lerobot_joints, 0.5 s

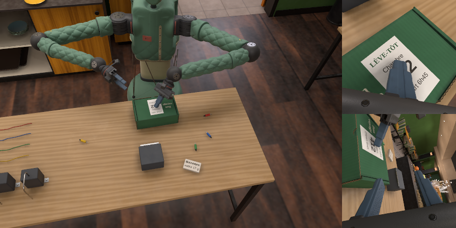R joints 93 68 -83 131 -124 19 -43, 697 -142 180, 62 77 -13, 17 4 99, 50. L joints 108 45 -97 117 -104 51 40, 775 43 100, 54 -46 -71, -66 -75 -1, 0. Torso joints 433. Base. Camera 1783 82 1423, -58 3 -81, 0 100 4
{"right_j1.pos": 93.4, "right_j2.pos": 67.9, "right_j3.pos": -83.3, "right_j4.pos": 131.0, "right_j5.pos": -124.1, "right_j6.pos": 18.6, "right_j7.pos": -42.6, "right_grip.pos": 46, "left_j1.pos": 107.8, "left_j2.pos": 45.3, "left_j3.pos": -97.5, "left_j4.pos": 117.3, "left_j5.pos": -104.2, "left_j6.pos": 51.3, "left_j7.pos": 39.8, "left_grip.pos": 0, "t1.pos": 433.3, "forward.pos": 0.0, "left.pos": 0.0, "turn_left.pos": 0.0}

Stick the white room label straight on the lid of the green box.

{"right_j1.pos": 93.4, "right_j2.pos": 67.9, "right_j3.pos": -83.3, "right_j4.pos": 131.0, "right_j5.pos": -124.0, "right_j6.pos": 18.6, "right_j7.pos": -42.6, "right_grip.pos": 46, "left_j1.pos": 108.2, "left_j2.pos": 45.8, "left_j3.pos": -96.5, "left_j4.pos": 121.3, "left_j5.pos": -105.3, "left_j6.pos": 53.1, "left_j7.pos": 43.5, "left_grip.pos": 2, "t1.pos": 433.1, "forward.pos": 0.0, "left.pos": 0.0, "turn_left.pos": 0.0}
